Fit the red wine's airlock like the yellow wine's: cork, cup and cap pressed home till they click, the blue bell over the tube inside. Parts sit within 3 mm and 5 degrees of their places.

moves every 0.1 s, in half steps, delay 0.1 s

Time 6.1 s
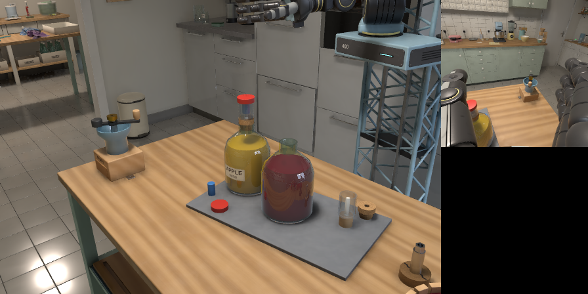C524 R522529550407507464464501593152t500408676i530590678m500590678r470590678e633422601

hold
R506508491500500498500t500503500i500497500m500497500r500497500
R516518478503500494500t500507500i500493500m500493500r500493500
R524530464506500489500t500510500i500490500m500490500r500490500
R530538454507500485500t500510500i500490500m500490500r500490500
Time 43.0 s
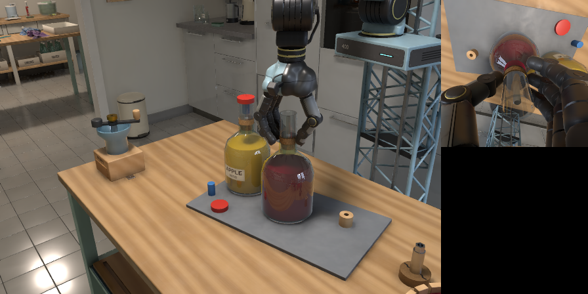C524 R532589468498600501419498558038t500470676i530528677m500531678r470527677e563481571

Rt500499500i500502500m500501500r500502500
Rt500498500m500501500
Rt500496500i500504500m500503500r500504500
Rt500494500i500506500m500505500r500506500
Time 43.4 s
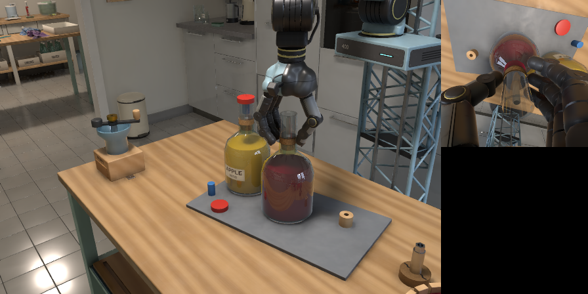C524 R532589468498600501419498558041t500468676i530529677m500532678r470529677e563481571

Rm500503499r500506500
Rt500496500i500504500
Ri500502501
hold
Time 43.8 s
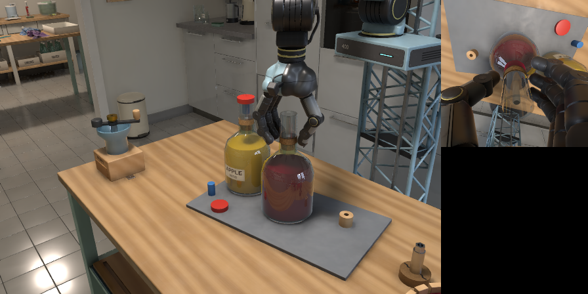C524 R532588468498600501419498558050t500462676i530535678m500536677r470535678e563481571

R500496502
R500478500m500500501
R500456500
R500440500e515472505
R500436500
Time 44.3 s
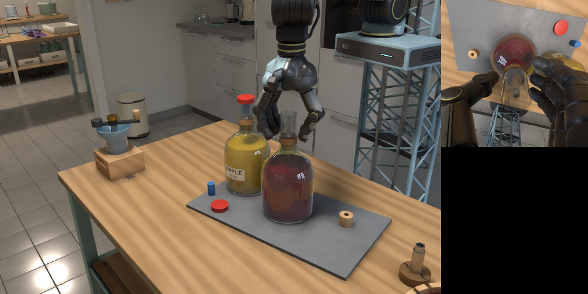C524 R532583468498600501419498558051t500462676i530536678m500536678r470535678e564477572

R500440500
R500454502t500501500i500498500m500498500r500499501
R500468502502500500500t500505500i500494500m500494500r500496501
R500484502502500502500
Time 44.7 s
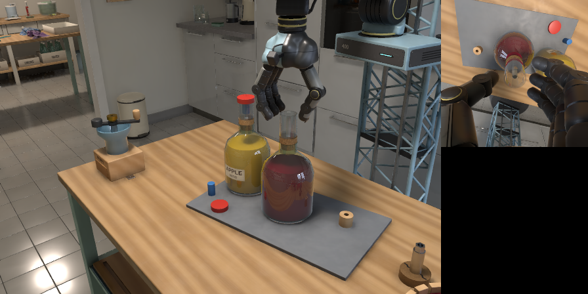C524 R532571468498600501419498558050t500462676i530535678m500535678r470535678e566473574

R500494502502500502500t500505500i500494500m500494500r500495500
Rt500505500i500497500r500495500
Rt500503499i500498499m500498499r500497499
Rt500501500i500498500m500498500r500498500
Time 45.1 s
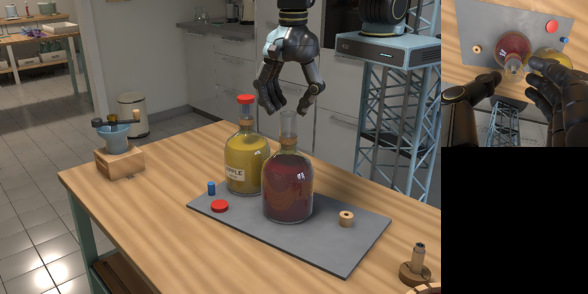C524 R532570468497600502419496558038t500468676i530529678m500529678r470530678e567473574

Rt500503500i500495500m500495500r500496500
Rt500504500r500495500
Ri500495500m500495500r500495500
Rt500504500r500496500
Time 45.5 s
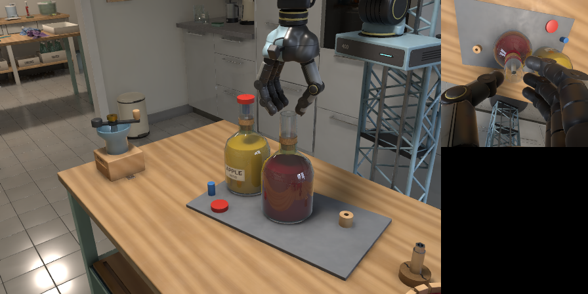C524 R532570468497600502419496558029t500472675i530524678m500524678r470525678e567473574

Rt500501501i500499500m500499500r500499500
Rt500502500i500498500m500498500r500498500
Rt500500501i500499500m500499500r500499500
Rt500501500
Rt500504499i500499499m500499499r500498499
Rt500502500i500501500m500501500r500501500
Rr500501500
Rr500501500
hold
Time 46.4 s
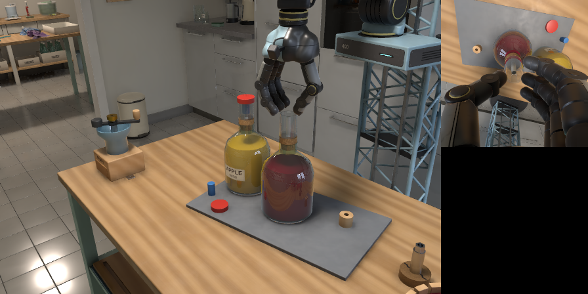C524 R532570468497600502419496558024t500475676i530522678m500522678r470522678e567473574

R498502502498500498500
R497504504
R497508504498500498500
R500512500
R500514500
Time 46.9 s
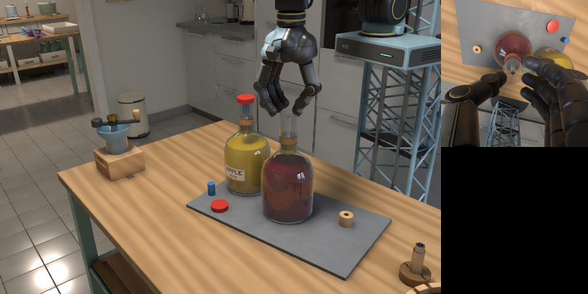C524 R532571469498600501419498558024t500475676i530522678m500522678r470522678e565474574

R500518502
R500522502
R498526502
R497528504
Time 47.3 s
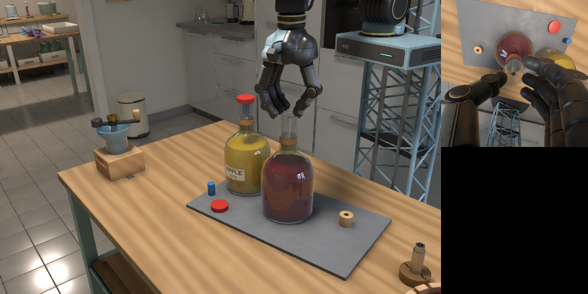C524 R532572468498600500419498558024t500476675i530522678m500523678r470522678e565474574

R497526504m500498500
Rm500499500
Rt500501500i500498500m500498500r500499500
Rt500503500m500497500r500498500
hold
R498522502t500502500i500499499
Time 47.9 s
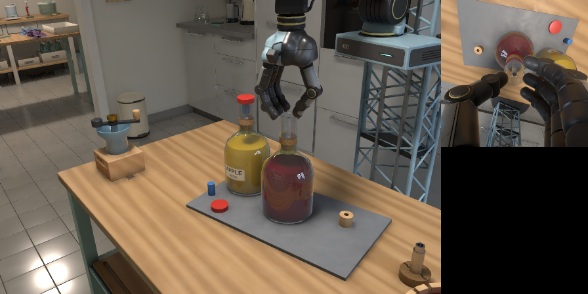C524 R532572468499600500419499558024t500478674i530521678m500525678r470521678e565474575

R496500501t500499501i500501500m500499500r500501500
R493476503t500495501i500505500m500501500r500505500
R484452510t500493502i500508501m500504500r500507501
R471440517500502500500t500493501r500506500
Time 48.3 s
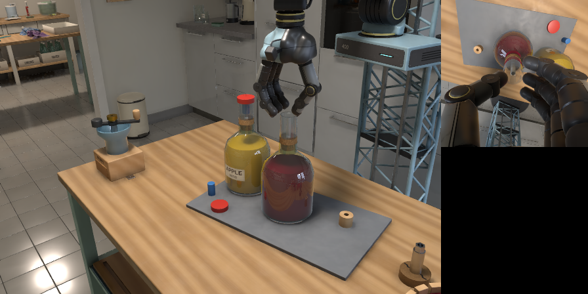C524 R531568469498600501419498558027t500475675i530524678m500525678r470524678e565473576

R440466529500504500500i500504500e491494515
R416502539502504500500r500502500
R405528545502504500500
R407540547500504500500
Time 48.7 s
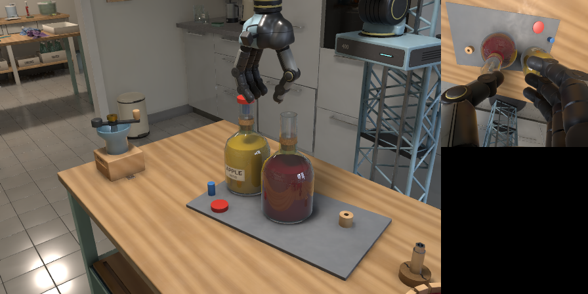C524 R515565477498600502420497560035t500470676i530528678m500528678r470528678e561474579

R411550544500506502500
R416558541
R421566537500504502500
R427574536500506502500
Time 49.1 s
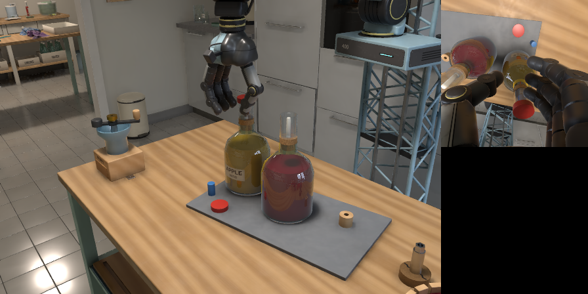C524 R497577486498600502422497563035t500470676i530528678m500528678r470528678e553483583

R438584530500506502500e472548499
R449594526502504502500e477552494
R462600518500504502500e477554492
R471604513500504502500
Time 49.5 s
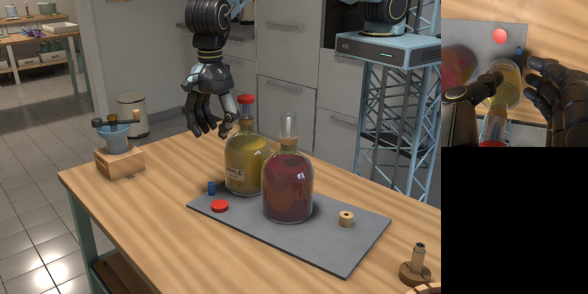C524 R486597491498600503425496566035t500470676i530528678m500528678r470528678e547495582

R484602510500504502500
R493596505500504502500
R498576502
R500554500
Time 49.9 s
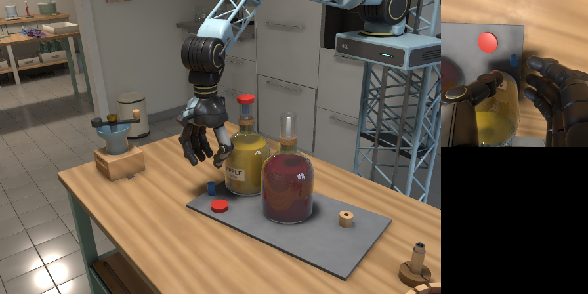C524 R483617492497600503426496568035t500470676i530528678m500528678r470528678e544506580

R502528500
R502510500
hold
hold
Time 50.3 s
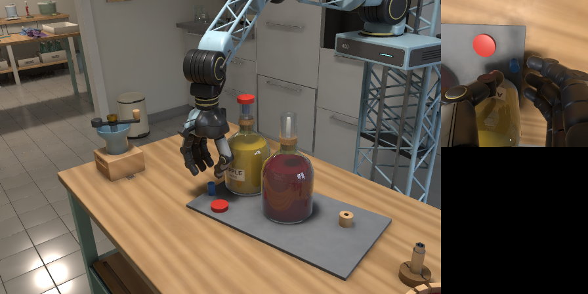C524 R483620492497600503426496568035t500470676i530528678m500528678r470528678e544508580

R498516500
R498532502
R500544502e500522490
R500542502t500502500i500499500m500498500r500498500
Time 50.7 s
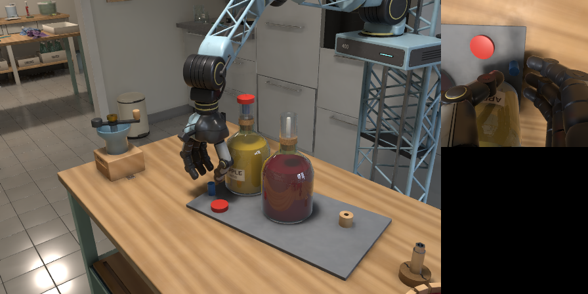C524 R483626493497600503426496568035t500470676i530528678m500528678r470528678e543512579

R502534500t500505500i500495500m500495500r500495500
R500524502t500508500i500492500m500491500r500491500
R500512500t500510500i500489500m500490500r500490500
Rt500503500i500499500m500499500r500499500
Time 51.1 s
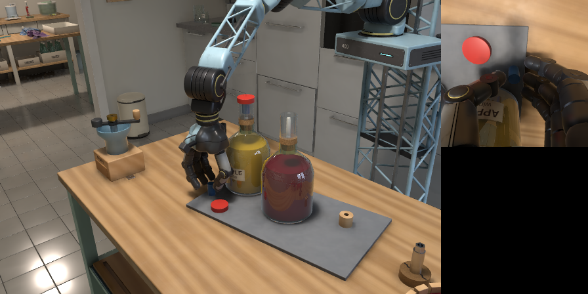C524 R483632493497600503426496568021t500476676i530521678m500521678r470521678e543515578

Ri500499500m500499500r500499500
Rt500499500i500498500r500497500
Rt500502500i500499500r500499500
Rt500505498i500498499m500497499r500498499
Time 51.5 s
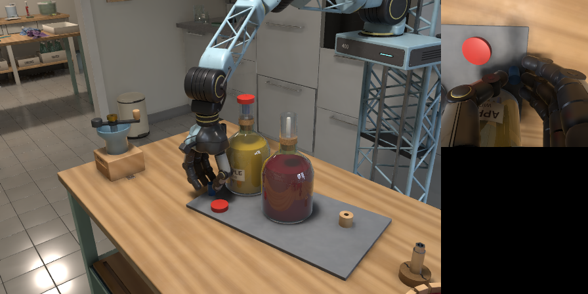C524 R483632492497600503426496568020t500477676i530519678m500520678r470518678e543515578

hold
Rt500504499
R500496502i500499500m500497499
R500482502t500502500m500496499
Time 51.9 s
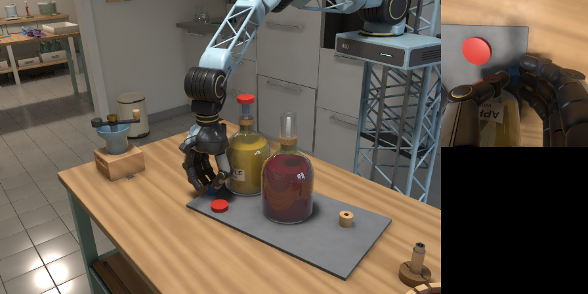C524 R483631493497600503426496568018t500480675i530518677m500521678r470517677e543515578

R500460500500498500500
R502432500500496500500
R500410500500494500500
R498394500500494500500e512440512
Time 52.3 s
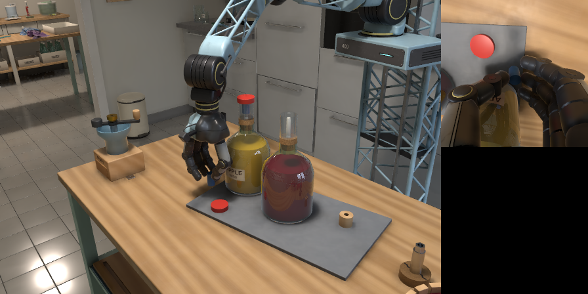C524 R483618493496600502425496566018t500479676i530517677m500520678r470517677e544507581

R500390500500494498500e515442509
R500388500500492498500
R500386500500492498500
R500386500502492498500
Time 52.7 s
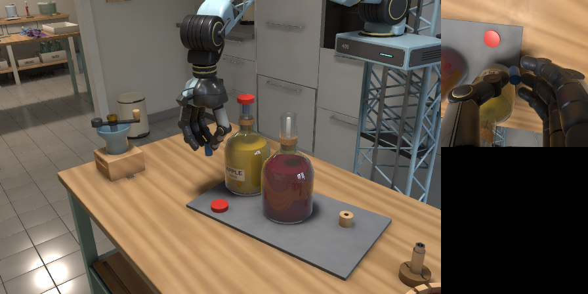C524 R483594493497600502421496562018t500479676i530517677m500520678r470517677e547494584

R507388497502492500500
R524396490500492500500
R545408483500492498500e528448501
R571432473500492498500e535446496
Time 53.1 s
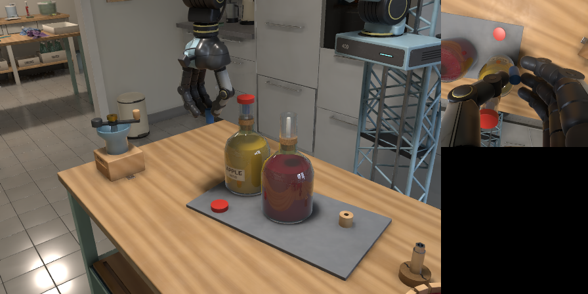C524 R488572491497600502418496557018t500479676i530517677m500520678r470517677e551484585

R591452465500492500500
R602466462502492500500
R599468464502492500500
R602472462500492498500
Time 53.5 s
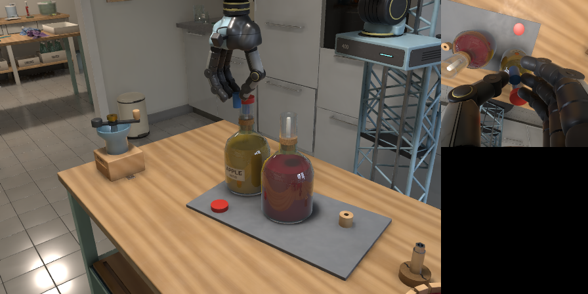C524 R508564483496600502415495552018t500479676i530517677m500520678r470518677e559473584

R602472462500492498500
R597476464500494498500
R591484467500496498500e534474481
R569502475
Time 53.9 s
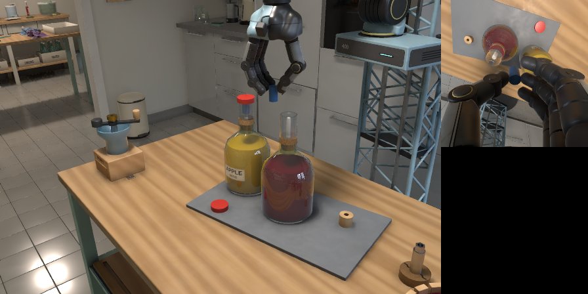C524 R529559475496600502412496548018t500479676i530517677m500520678r470518677e566467581

R543516485
R517518493
R504506499
hold
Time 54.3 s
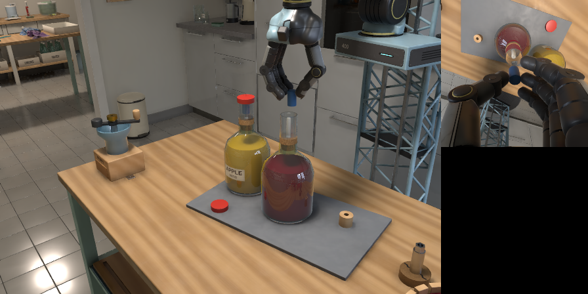C524 R535562473497600502412496548018t500479676i530517677m500520678r470518677e568466579

hold
R494504489502500502500
R490506478504500503500
R490510474504500503500
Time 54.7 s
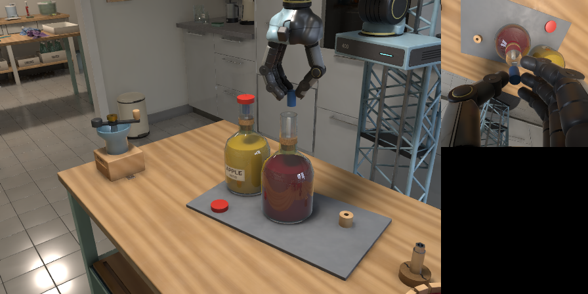C524 R534562471496600503412495548018t500479676i530517677m500520678r470518677e568468576

R491512480
R495512491
R498514498
R500520500
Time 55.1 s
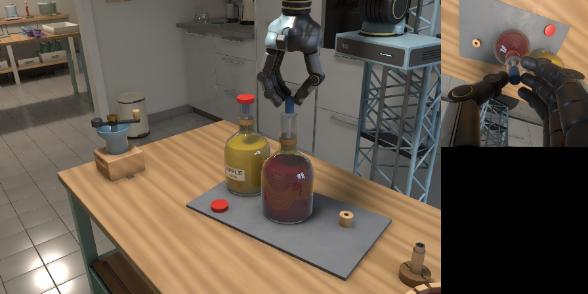C524 R533565468495600504412494548018t500479676i530517677m500520678r470518677e568472573

R500524502
R500524502
R500518502m500497499
R500510500t500501500m500499500
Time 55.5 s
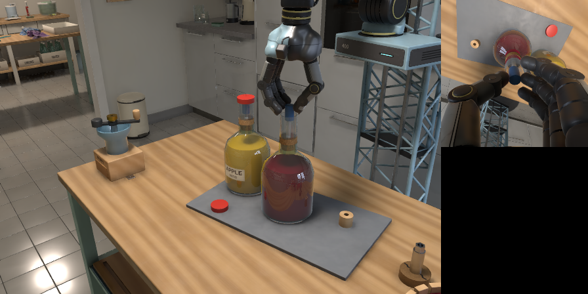C524 R533570468495600504412494548018t500479676i530517677m500520678r470518677e567473573

Rt500499500m500501500
Ri500501500r500501500
Rt500499500i500502500m500501500r500502500
Rt500498500m500501500
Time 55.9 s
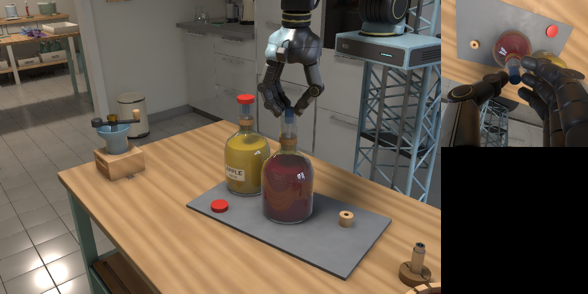C524 R533570468495600504412494548020t500478676i530518677m500522678r470518677e567474573

Rt500497500i500504500m500503500r500504500
Rt500494500i500506500m500505500r500506500
hold
Ri500504501m500502500r500504501
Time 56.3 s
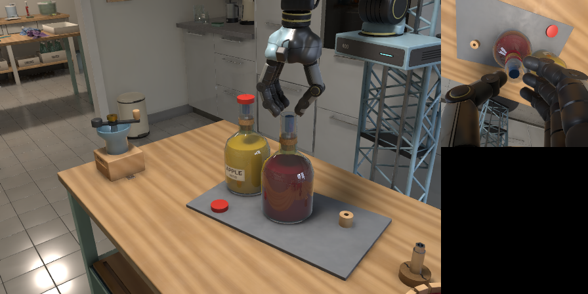C524 R533570468495600504412494548029t500474676i530523677m500526679r470523677e567474573

hold
Ri500502501
Ri500501500r500501500
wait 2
R491474503t500497500i500503500m500503500r500503500
R479454505t500493500i500507500m500506500r500506500
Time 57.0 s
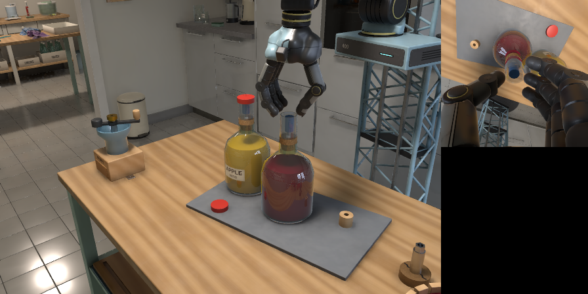C524 R532569468495600504412494548032t500472676i530526678m500526679r470526678e567473573

R446460507t500490500i500510500m500510500r500510500
R415488512498498498500t500488500i500511500m500511500r500511500
R396520513t500490500i500510500m500510500r500510500e468550495
R394538515498500498500i500506500e467560490
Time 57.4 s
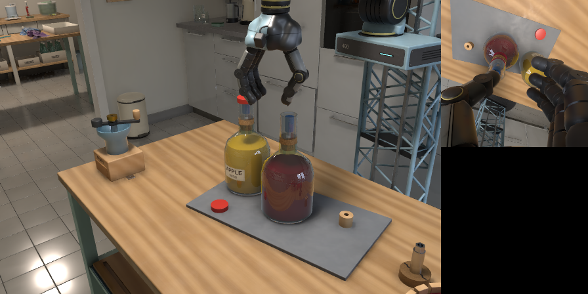C524 R516565470496600503412495547054t500460676i530538678m500538679r470538678e562479573

R402552514e467568488
R409566513498500498500e467572488
R421582511
R436590509498500500500
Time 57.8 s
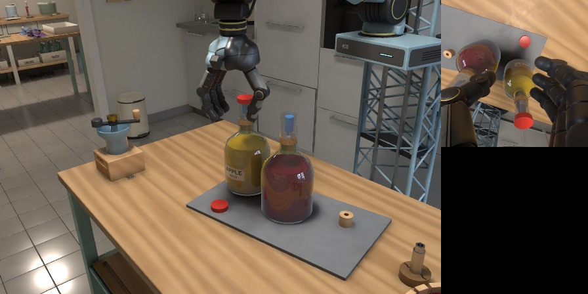C524 R497578473498600503412497547060t500458676i530541678m500541679r470541678e556494570

R452602506498500500500
R465606504496502499500
R479612503
R489612502
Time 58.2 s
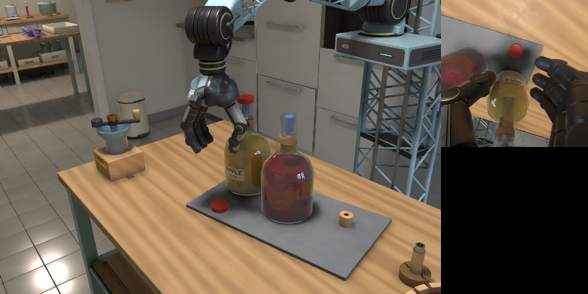C524 R489600474500600501412499548060t500457676i530541678m500541679r470541678e551510569

R498608502498500500500e491554494
R500600500e495550493
R500580500e497542495
R502558500e496530497
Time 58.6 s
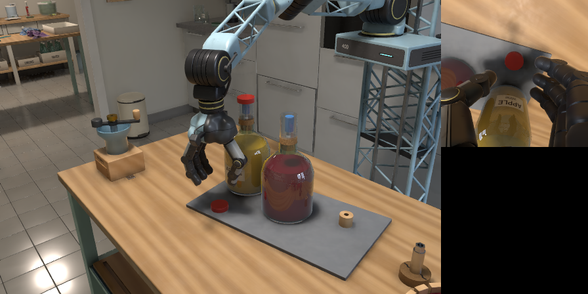C524 R488621474500600501412500548060t500457676i530541678m500541679r470541678e550522567

R502528500e498514500
R500508500
hold
hold
R500516500
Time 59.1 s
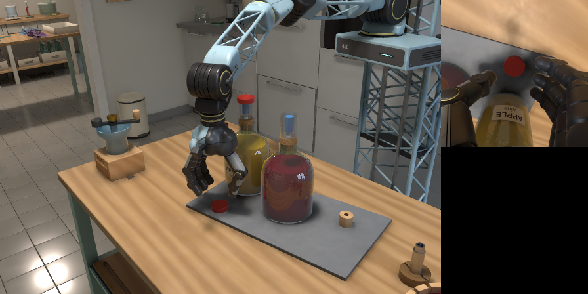C524 R488625474500600500412500548060t500457676i530541678m500541679r470541678e549524567

R502532500
R502542500
R500538502t500502500i500498500m500497500r500498500
R500530502t500505500i500495500m500494500r500495500
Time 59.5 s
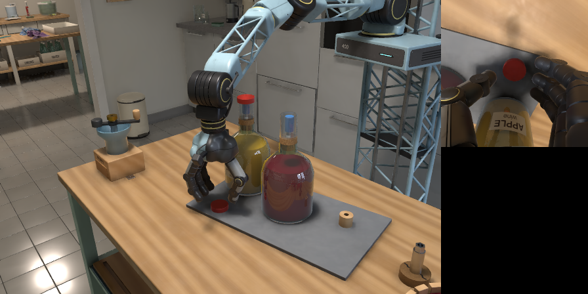C524 R488632474500600500412500548060t500457676i530541678m500541679r470541678e549529566

R500522500t500509500i500491500m500491500r500491500
R500514500t500510500i500494500m500494499r500490500
R500508500t500505500i500495500m500494499r500495500
Rt500501500i500499500m500499500r500499500
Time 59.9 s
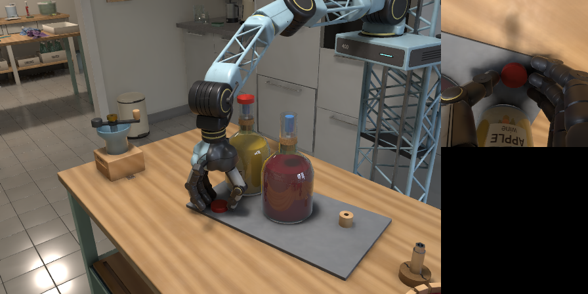C524 R488636474500600500412500548045t500465676i530533678m500533678r470532678e549532566

Rt500502500i500498500m500497500r500500499
Rt500503499r500499500
Rt500504499i500498500
Rt500504499m500496499r500498500
Ri500498499
R500498500
R500484500i500499500
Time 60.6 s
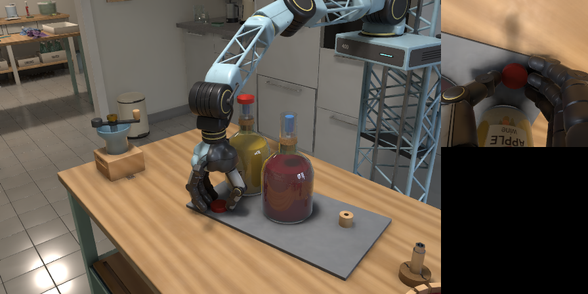C524 R488636474500600500412500548043t500467676i530530678m500532678r470530678e549531566

R500464500500498500500
R500436500e501454506
R500418500500496500500e503444509
R500404500500494500500e502440511
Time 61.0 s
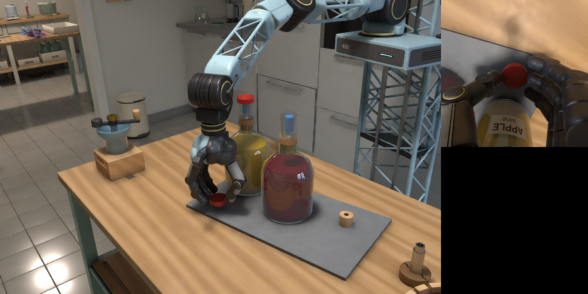C524 R488627474500600500412500547043t500467676i530530678m500532678r470530678e549523567

R500398502500494498500e504444511
R500394500500496498500
R500394500500496498500
R500394500500494500500
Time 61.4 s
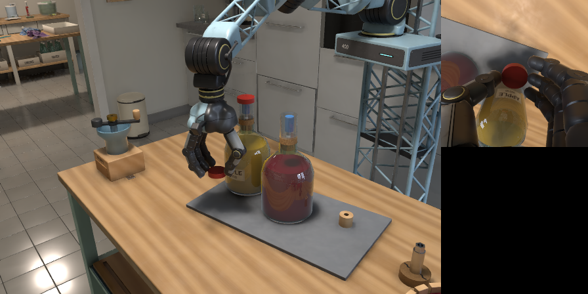C524 R489605474500600500410500543043t500467676i530530678m500532678r470530678e550511569

R500394502500494500500
R510396500500494498500
R524402500502494498500e520444503
R551416498502494500500
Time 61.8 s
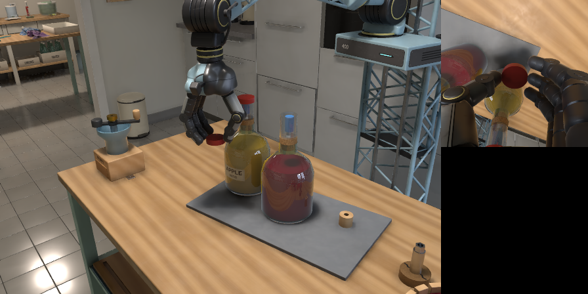C524 R490583474500600500408500539043t500467676i530530678m500532678r470530678e553499571

R575432498500494500500
R589450501500494500500
R595460500500494498500
R600464498502494498500
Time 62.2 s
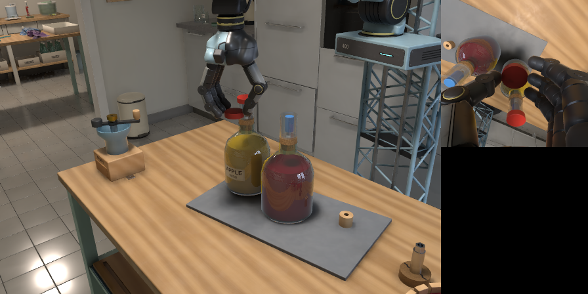C524 R506570474499600500406499535043t500467676i530530678m500532678r470530678e557482578

R597466500502496498500
R595470500500496498500e532444515
R587478500e531452511
R565496501500498498500
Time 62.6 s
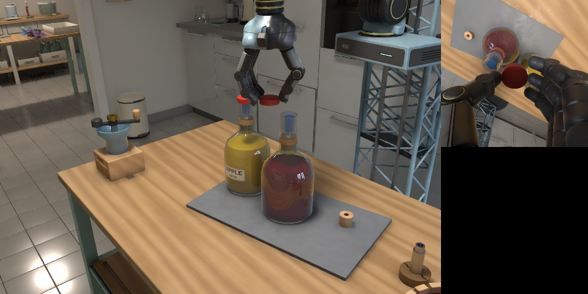C524 R527563474499600500405499532043t500467676i530529678m500532678r470530678e563470581

R539514498
R516516501
R506506501
hold
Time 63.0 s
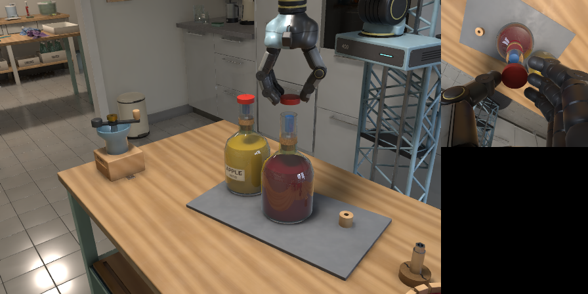C524 R534565474500600500405499532043t500467676i530529678m500532678r470530678e564468581

hold
R494506487
R490510474
R491516470
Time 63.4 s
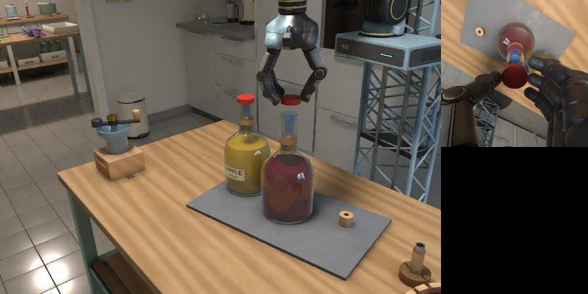C524 R534565472500600500405500532043t500467676i530529678m500532678r470530678e564471579

R493518479
R498516489500500500500
R498514498
R500514500
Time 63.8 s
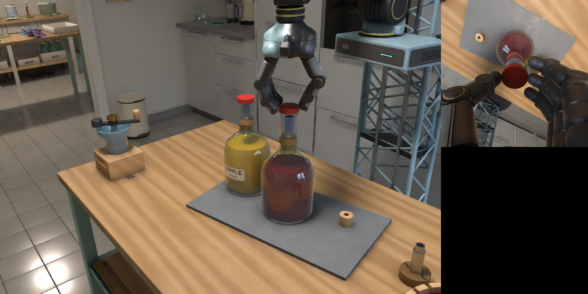C524 R532569468500600501405500532043t500467676i530529678m500532678r470530678e563475575

R500516500
hold
R500504500
hold
